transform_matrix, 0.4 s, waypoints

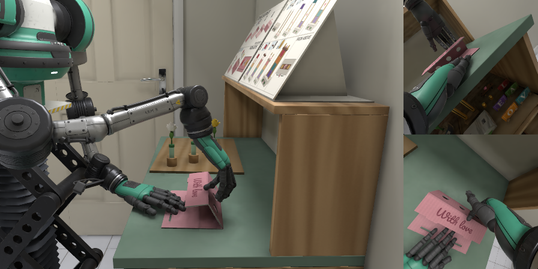R 481 -90 836, -35 4 -93, 94 3 -35, 0, tips 64 96 80, 20 57 122, 2 95 123, -13 93 122, -31 81 110. L 345 -63 707, 40 -14 -90, -86 29 -43, 29, tips 56 -104 74, 27 -143 97, 4 -154 102, -18 -145 97, -39 -123 85. Base. Camera 504 -777 1136, -4 97 -24, 100 4 1
right matrix: -0.011 0.935 -0.353 0.481 0.999 0.026 0.038 -0.090 0.044 -0.353 -0.935 0.836; gripper: 0.000; thumb: 0.064 0.096 0.080; index: 0.020 0.057 0.122; middle: 0.002 0.095 0.123; ring: -0.013 0.093 0.122; little: -0.031 0.081 0.110
left matrix: -0.325 -0.855 0.404 0.345 -0.946 0.292 -0.142 -0.063 0.004 -0.428 -0.904 0.707; gripper: 0.029; thumb: 0.056 -0.104 0.074; index: 0.027 -0.143 0.097; middle: 0.004 -0.154 0.102; ring: -0.018 -0.145 0.097; little: -0.039 -0.123 0.085
base: 0.000 0.000 0.000

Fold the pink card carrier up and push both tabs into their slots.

right matrix: -0.046 0.947 -0.317 0.532 0.997 0.023 -0.077 -0.090 -0.065 -0.320 -0.945 0.816; index: 0.021 0.062 0.124; ring: -0.012 0.092 0.121; little: -0.031 0.082 0.110
left matrix: -0.327 -0.877 0.354 0.342 -0.945 0.302 -0.125 -0.061 0.003 -0.375 -0.927 0.694; gripper: 0.014; index: 0.027 -0.136 0.104; middle: 0.005 -0.144 0.112; ring: -0.017 -0.138 0.104; little: -0.040 -0.122 0.086
